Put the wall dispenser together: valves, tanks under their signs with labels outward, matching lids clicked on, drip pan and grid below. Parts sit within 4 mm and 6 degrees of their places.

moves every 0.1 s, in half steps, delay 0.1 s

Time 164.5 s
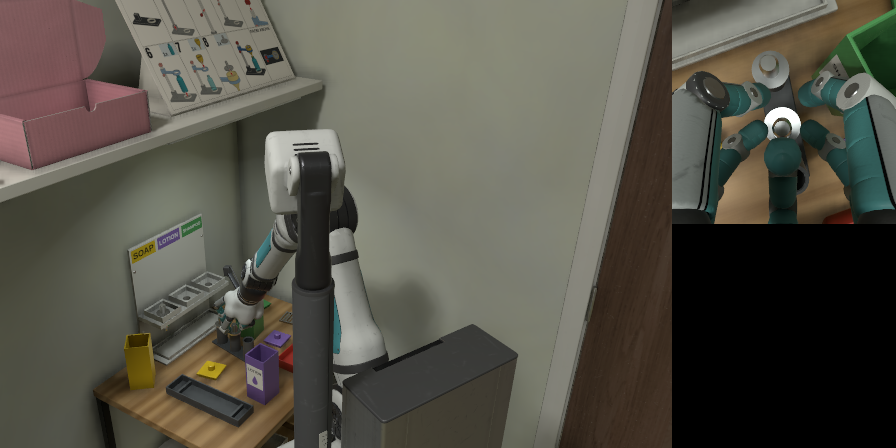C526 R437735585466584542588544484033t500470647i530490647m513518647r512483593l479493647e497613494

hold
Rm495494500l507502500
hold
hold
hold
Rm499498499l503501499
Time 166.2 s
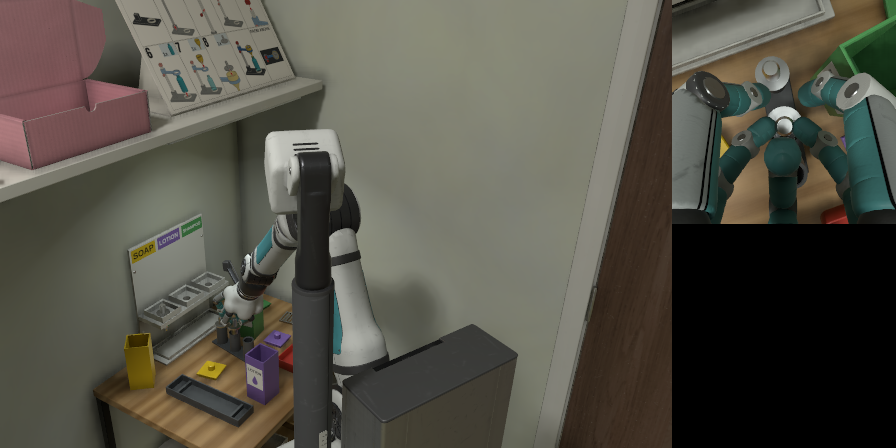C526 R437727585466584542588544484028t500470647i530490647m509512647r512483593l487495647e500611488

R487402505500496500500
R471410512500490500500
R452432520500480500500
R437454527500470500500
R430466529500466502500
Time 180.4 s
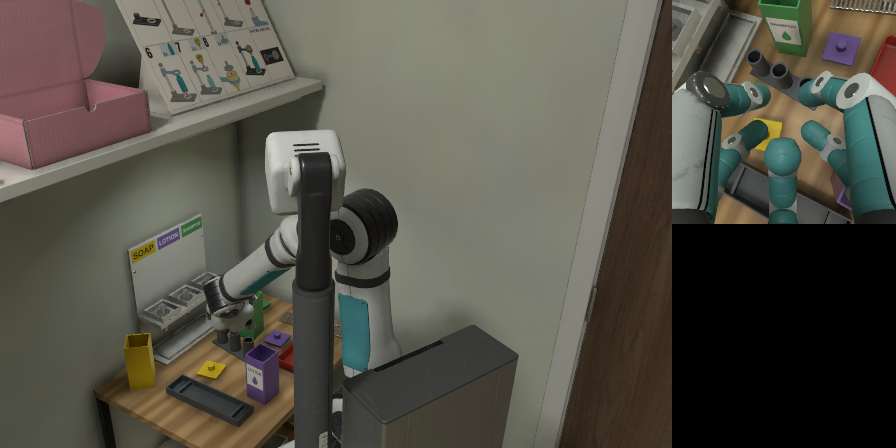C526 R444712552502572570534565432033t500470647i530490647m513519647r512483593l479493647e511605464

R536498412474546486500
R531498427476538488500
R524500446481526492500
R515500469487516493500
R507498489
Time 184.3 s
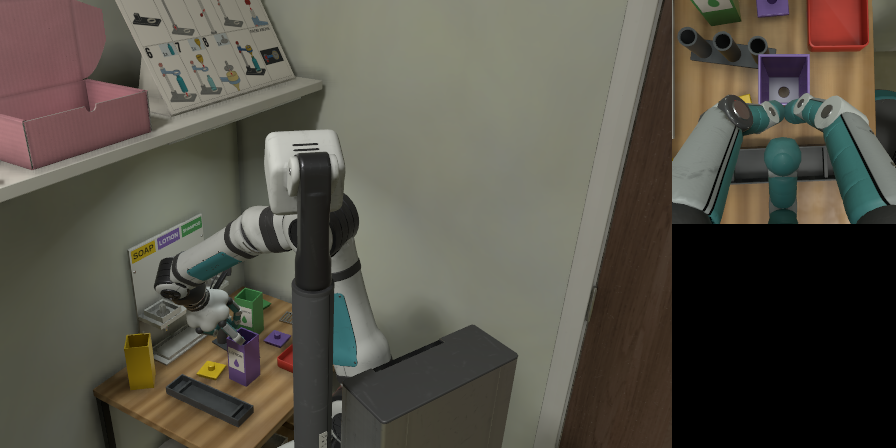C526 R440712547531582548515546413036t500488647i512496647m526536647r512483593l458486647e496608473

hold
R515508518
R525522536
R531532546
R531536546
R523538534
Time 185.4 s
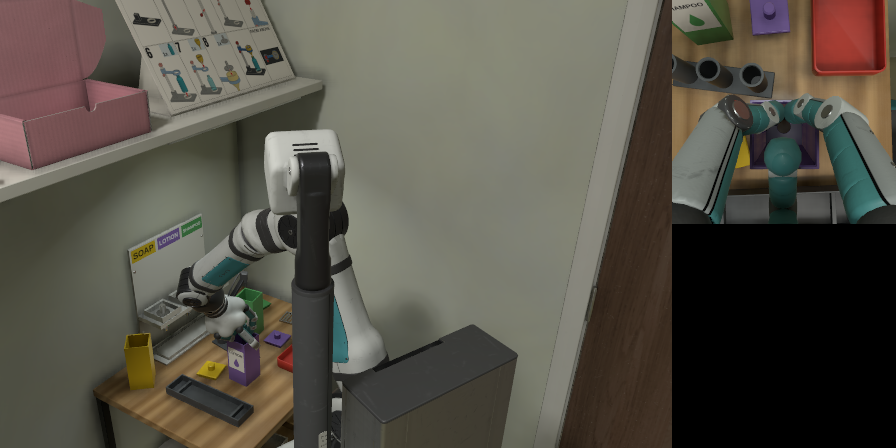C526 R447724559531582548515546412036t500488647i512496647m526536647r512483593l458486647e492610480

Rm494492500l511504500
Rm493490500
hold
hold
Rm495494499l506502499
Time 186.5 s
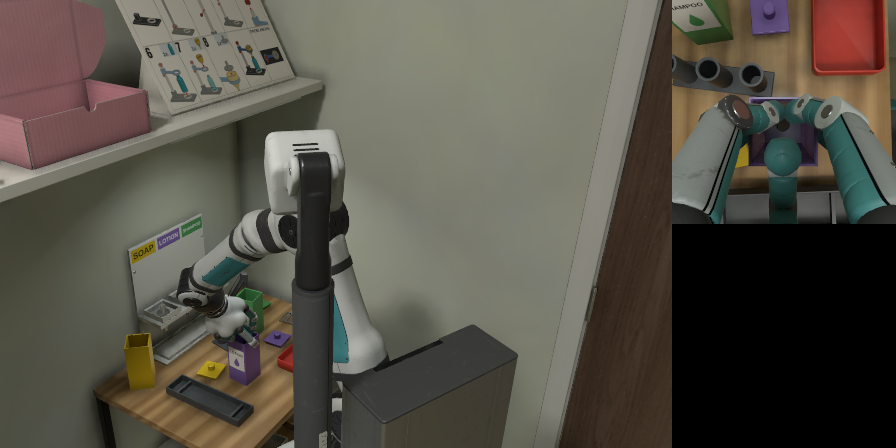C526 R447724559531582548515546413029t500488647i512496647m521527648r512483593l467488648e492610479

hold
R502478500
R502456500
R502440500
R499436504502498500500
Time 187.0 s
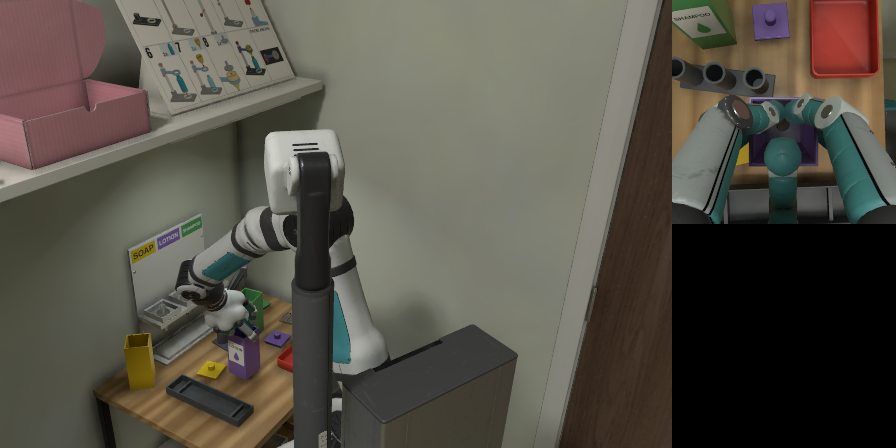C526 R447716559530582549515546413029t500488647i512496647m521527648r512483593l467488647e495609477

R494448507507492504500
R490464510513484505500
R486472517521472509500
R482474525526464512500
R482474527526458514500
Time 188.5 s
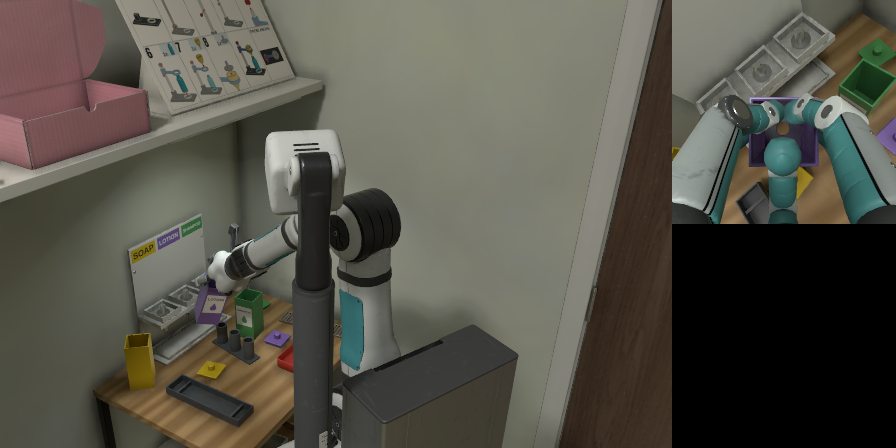C526 R430695577455560566557577470029t500488647i512496647m521527648r512483593l467488647e512605467

R493486513502484500500
R488484516499476496500
R485480523498470491500
R482478527495464487500
R477474532497458479500
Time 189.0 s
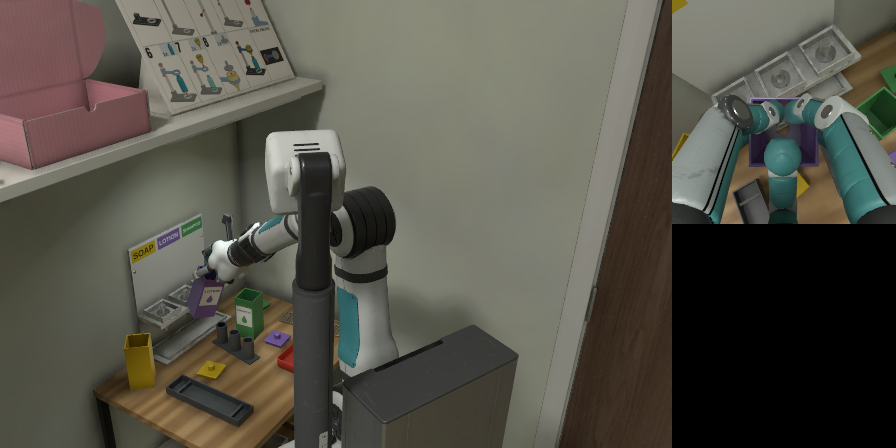C526 R425691582444564553567573483029t500488647i512496647m521527648r512483593l467488647e509605472

R469468536498452473500
R465468539497454467500
R463470539498458463500
R464476535501470467500
R464482531502482480500
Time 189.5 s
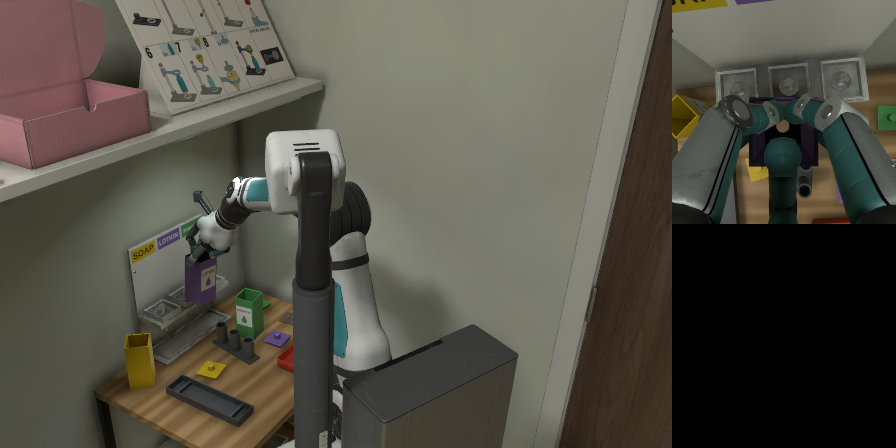C526 R415685591450581530586549512029t500488647i512496647m521527648r512483593l467488647e499611488

R456486531502492490500
R449490534
R452496530
R464498523
R481498510
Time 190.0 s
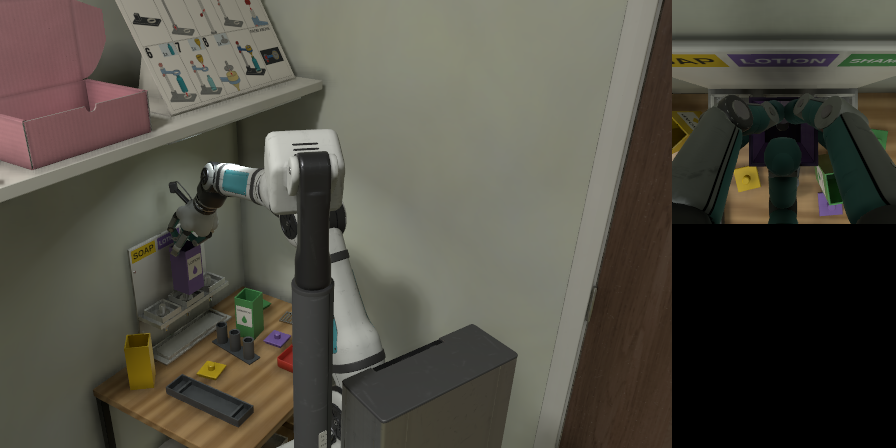C526 R404684599453583529588544515029t500488647i512496647m521527648r512483593l467488647e492616497

hold
hold
hold
R504510499
R504522499502500500500
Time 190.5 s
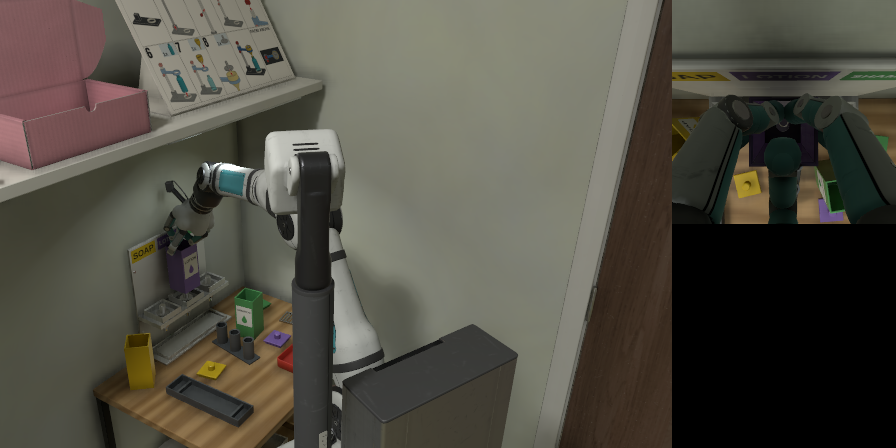C526 R402684600453583529588545515029t500488647i512496647m521527648r512483593l467488647e490617498

R504528499
R502528498
R502528500
R502526498
R504514499
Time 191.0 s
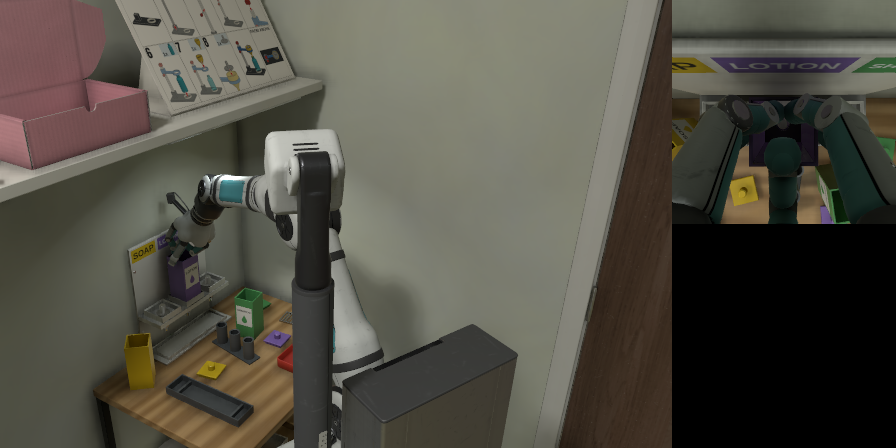C526 R402692600453583530588545516029t500488647i512496647m521527648r512483593l467488647e489618499

hold
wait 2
Rm507510500l488496500
Rm507509500l489496500
Rm507509500l489496500
Rm504506500l493498500
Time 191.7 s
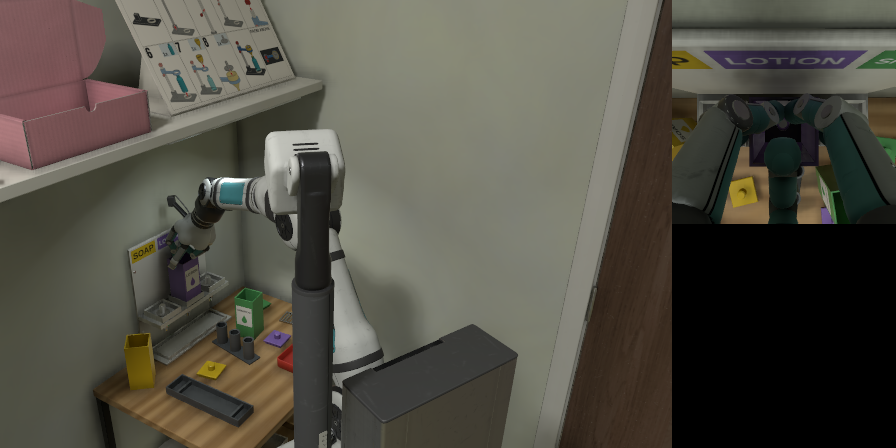C526 R403693600453583530588545516034t500488647i512496647m525533647r512483593l461486647e489618499

R502498498m500502500l499501500
Rm498500500
Rm498499499
hold
Rl501501500
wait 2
R510478494
R514458483500498498500
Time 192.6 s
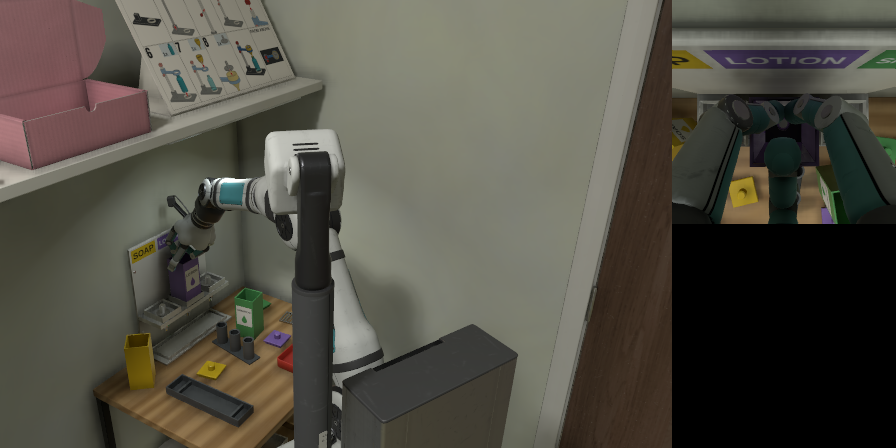C526 R403693600453583530588545516036t500487647i512496647m526536647r512483593l457486647e490618499

R510456457502490498500
R497470432504478501500
R489482420504472501500
R485494419504468501500
R486504423502466500500
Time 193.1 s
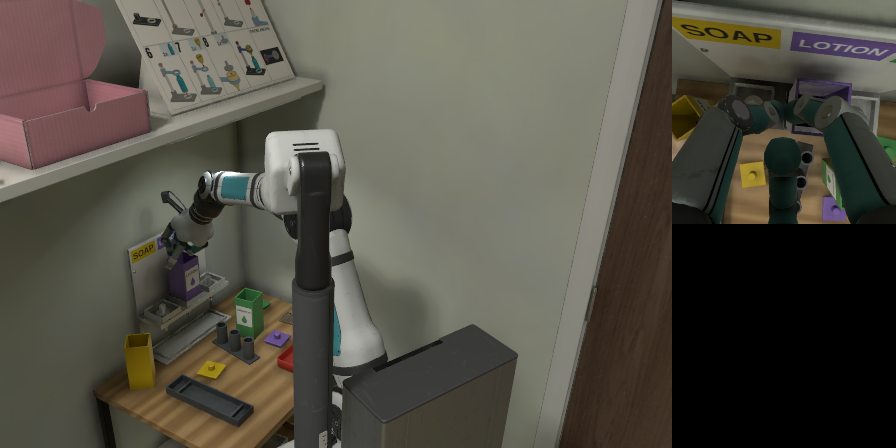C526 R402685586449582526585544529036t500487647i512496647m526536647r512483593l457486647e494613490

R487510428502466500500
R487522431502468500500
R488536434500468500500
R490552443498466500500
R492564451496466499500
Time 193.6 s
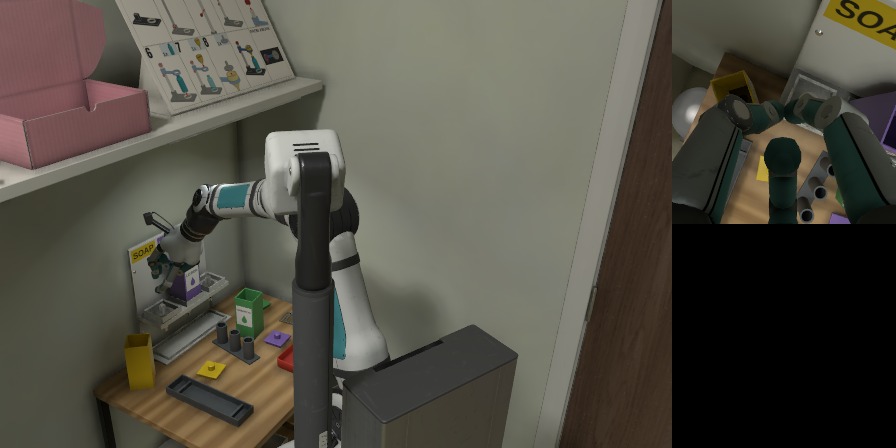C526 R398690566443582511572543554036t500487647i512496647m526536647r512483593l457486647e496610485

R495574460494470501500
R495578466492474500500
R497564475494480501500
R500544482496486499500
R503520488
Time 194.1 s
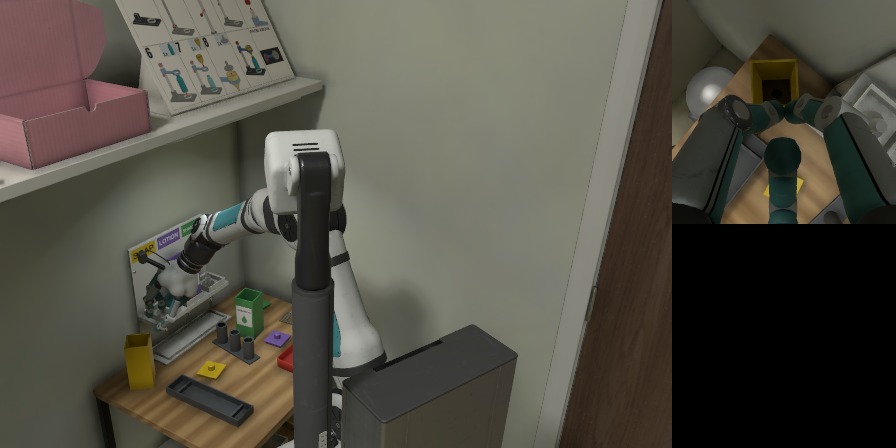C526 R395710555443582492556546569036t500487647i512496647m526536647r512483593l457486647e491614491

R503506497498498500500
hold
hold
hold
hold
R482508496
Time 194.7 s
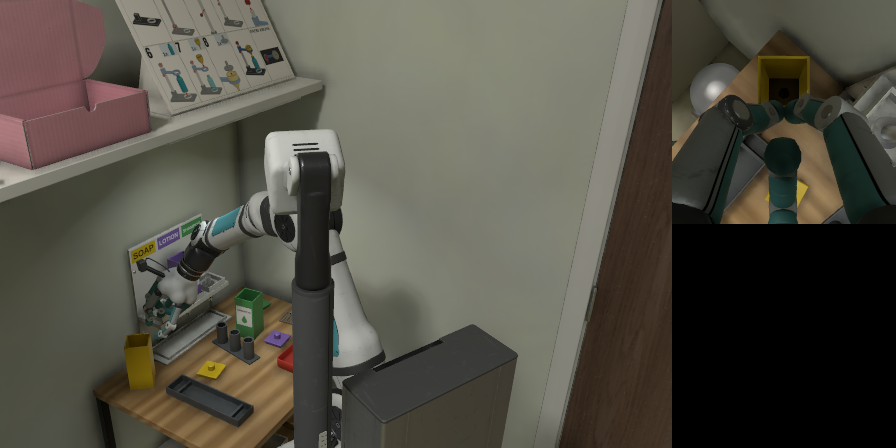C526 R395713554444582489554546570036t500487647i512496647m526536647r512483593l457486647e490615492

R461520491
R449532489
R449536489
R465538492
R482536496
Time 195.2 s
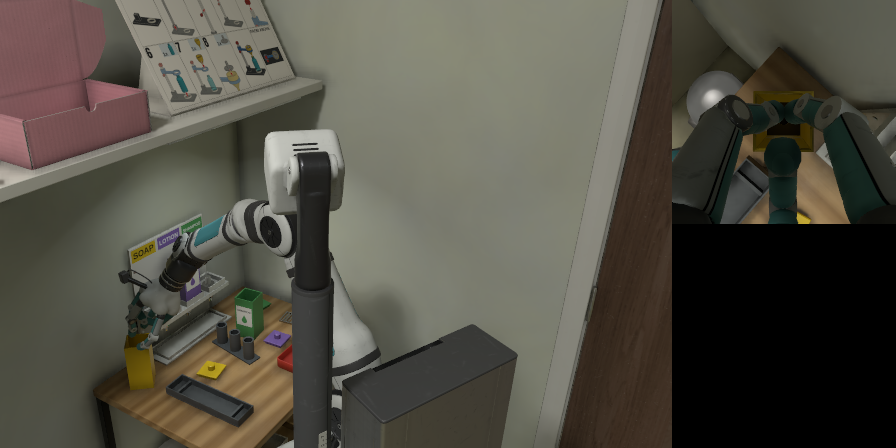C526 R384720552444582489554546570036t500487647i512496647m526536647r512483593l457486647e483619495

R495522497
hold
Rt500501500
hold
hold
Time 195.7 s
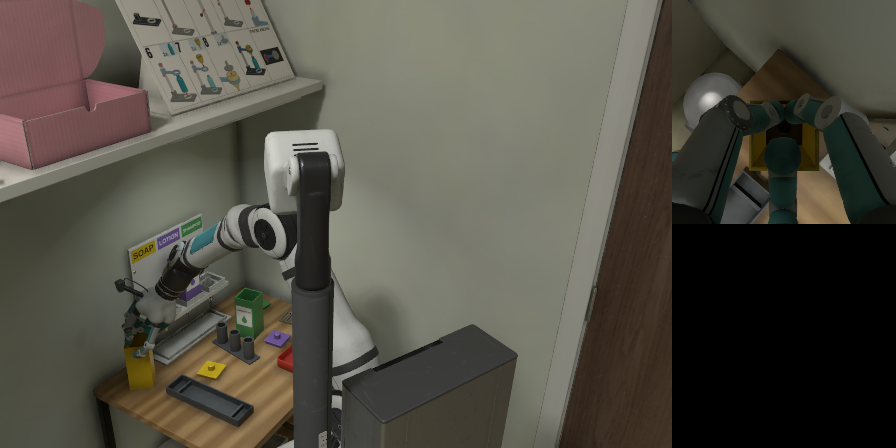C526 R382725551444582489554546570036t500488647i512496647m526536647r512483593l457486647e480621497

Rm493490500l512504500
hold
hold
Rm497496500l505502499
Rm495494499l507503498
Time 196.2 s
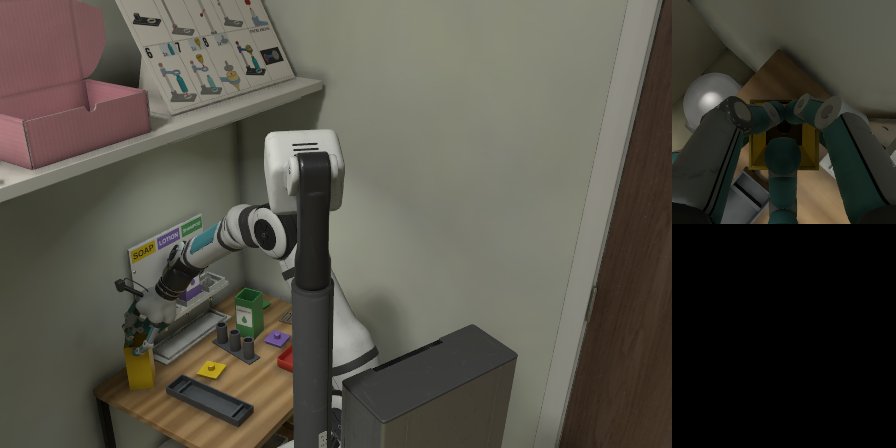C526 R382725552444582489554546570030t500488647i512497647m522529647r512483593l466488648e480621497

Rm492492498l509504496
Rm490490497l511506495
Rm489489495l513507494
Rm487489494l514508494
Rm487490494l516509493
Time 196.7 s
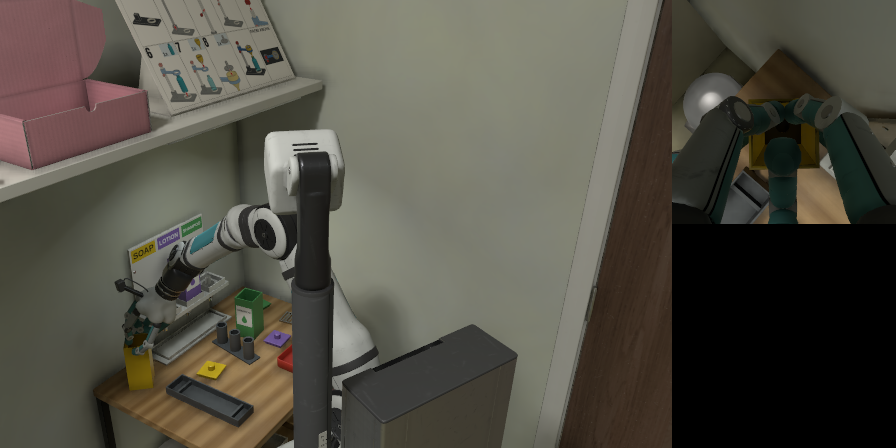C526 R382725552444582489554546570029t500488647i512497647m521527648r512483593l467488647e480621497

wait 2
R502478500
R502462500500502502500
R504468499501510506500
R504484499500520508500
R502494498499528512500
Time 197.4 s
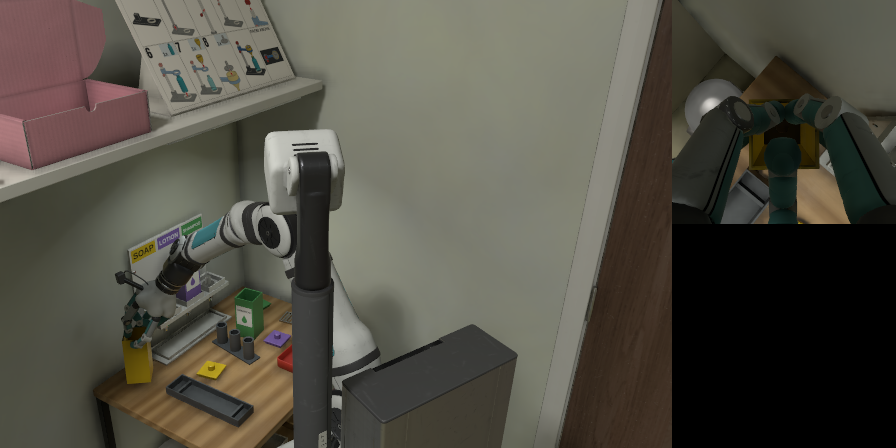C526 R382719552441581492556548567029t500488647i512497647m521528648r512483593l467488647e482619495

R503498497499532514500
R505498497499534512500
R505496497502534511500
R502496498502534511500
R502498498502534511500
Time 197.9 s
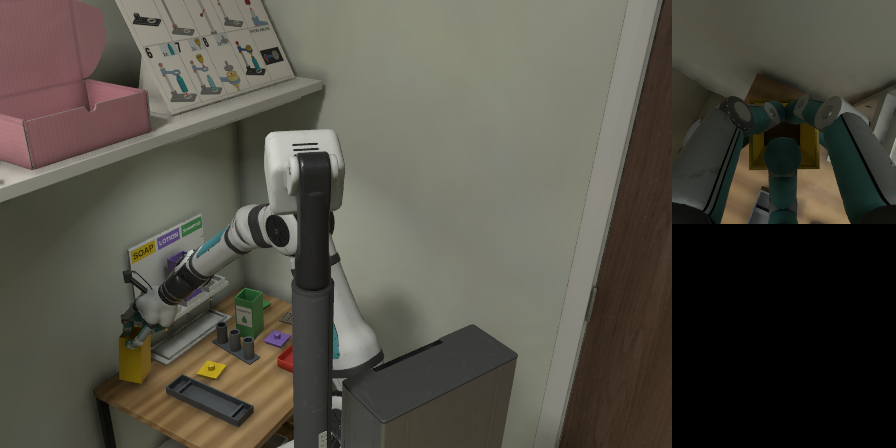C526 R382719552433574512569555548029t500488647i512497647m521528648r512483593l467488647e486615489

R503498497503536507500
R503498497501536504500
R503496497502536502500
R502498498502534502500
R498494500503526505500
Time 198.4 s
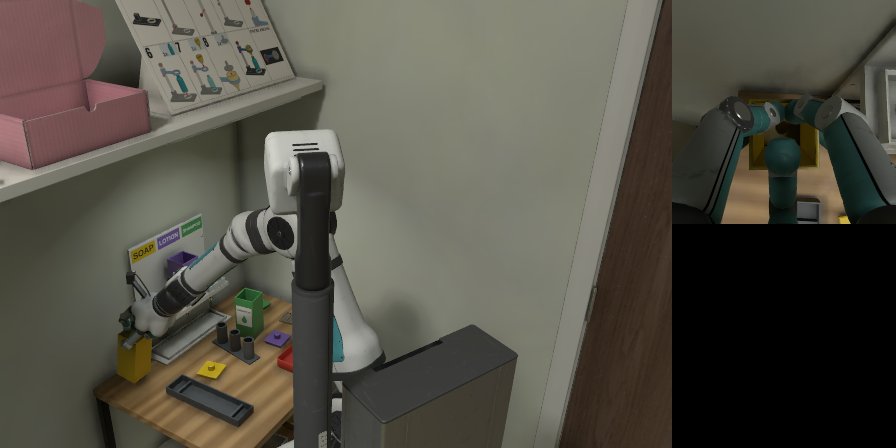C526 R382719552438570537579558522029t500488647i512497647m521528648r512483593l467488647e487612482

R500496500502516502500
R504498499500512500500
R505500497498510498500
R505500497498510498500
R502498498498510498500
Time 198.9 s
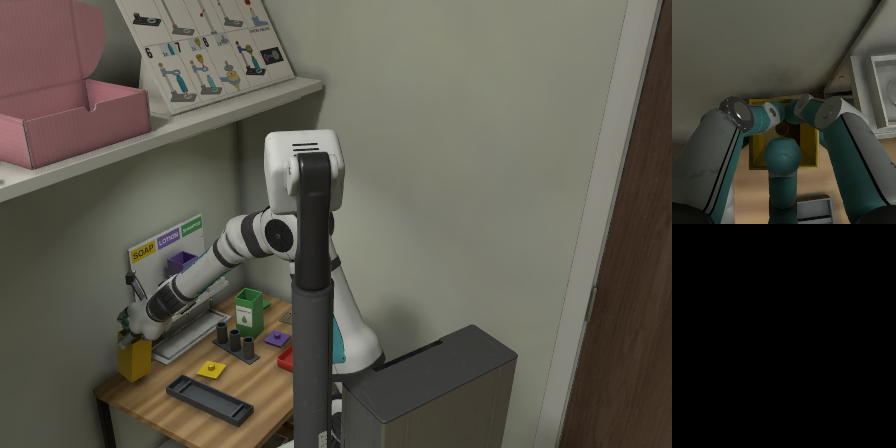C526 R382719552442569544580559513029t500488647i512497647m521528648r512483593l467488647e486612481

R500496500498516498500
R500496498498526498500
R500496498497534497500
R500496498497536497500
R502498500497536497500
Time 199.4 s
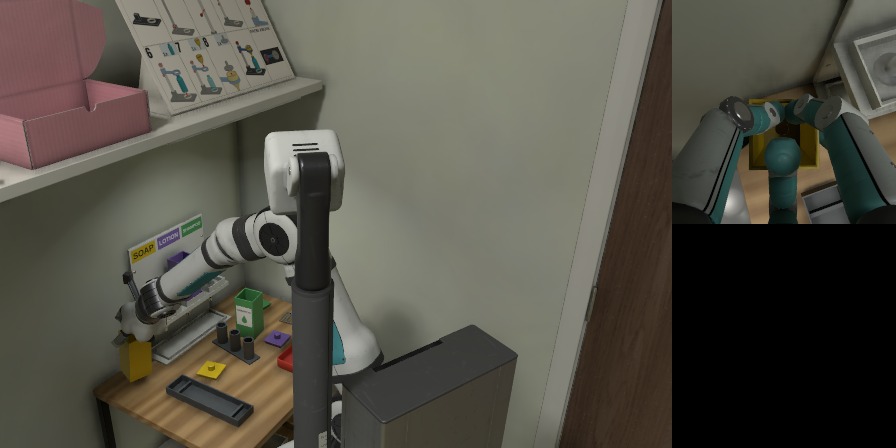C526 R383719552455572554582557493029t500488647i512497647m521528648r512483593l467488647e483613479

R500496500495536497500
R500496500491536496500
R500496500489534495500
R500496500489534495500
R500496500487532495500
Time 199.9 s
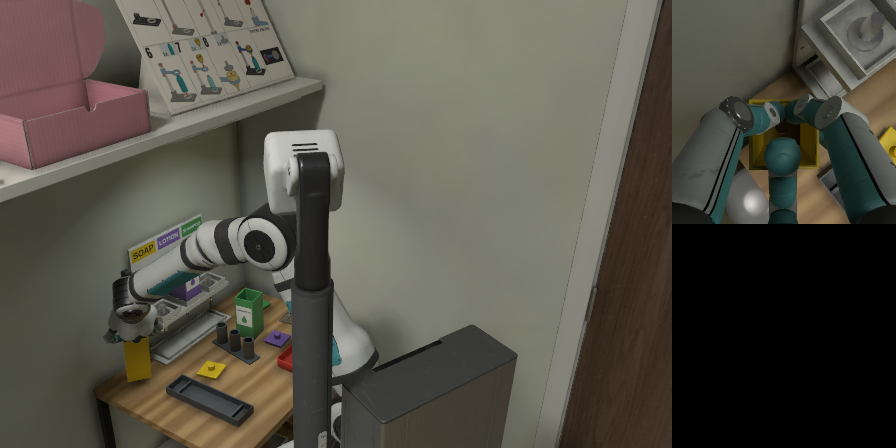C526 R383719552477577559577552462029t500488647i512497647m521528648r512483593l467488647e477616479

R502502498489526495500
R502510500492516498500
R502518500
R504522501500502500500
R504520499
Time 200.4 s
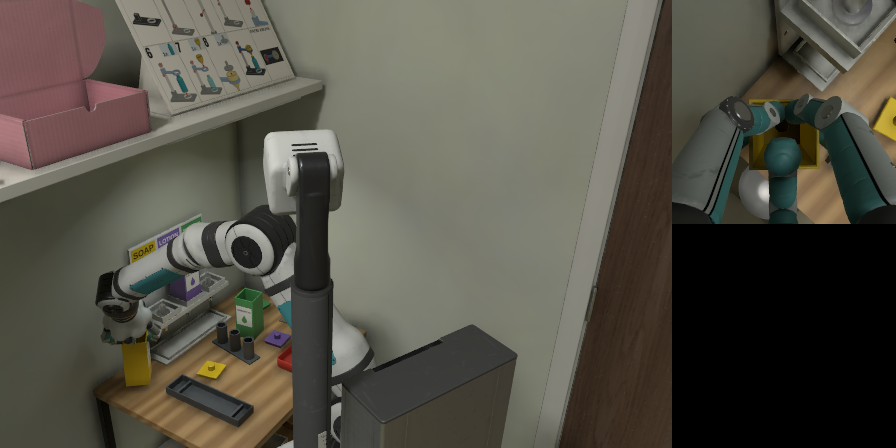C526 R383722552489582556570546446029t500488647i512497647m521528648r512483593l467488647e471620481

hold
hold
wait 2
Rm506508500l489496500
Rm507510500
Rm507509500l490497499
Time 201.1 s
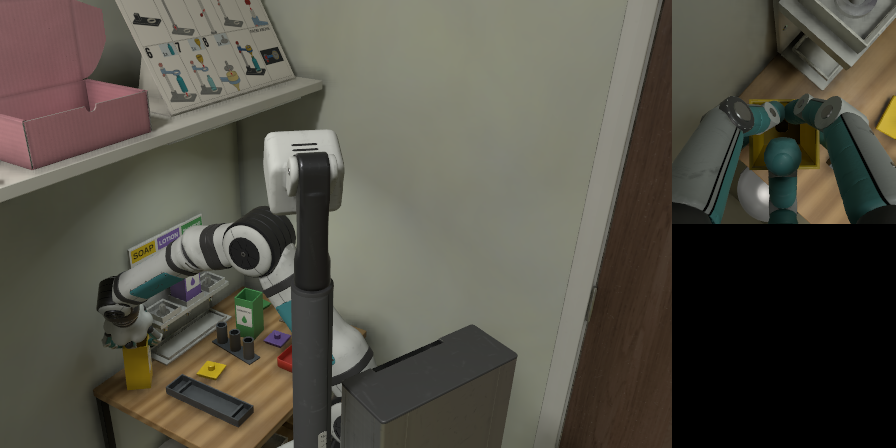C526 R383724552489582556570546446030t500488647i512497647m521529648r512483593l466488647e470621481

Rl492498500
Rm501501499l498500500
Rm499499499
Rl502501500
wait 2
R502474500
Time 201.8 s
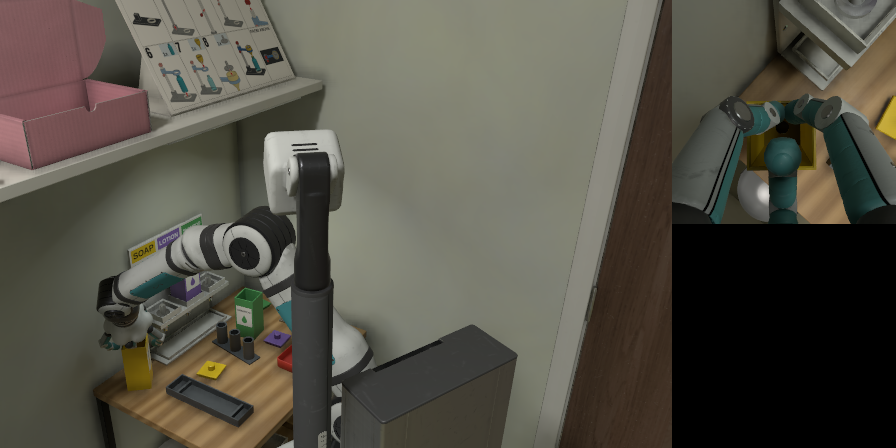C526 R383724552489582556570546446036t500488647i512497647m527537647r512483593l457486646e470621481

R504454501500498500500
R510454500505488503500
R516470502511476505500
R520482502517460506500
R522488503521446509500
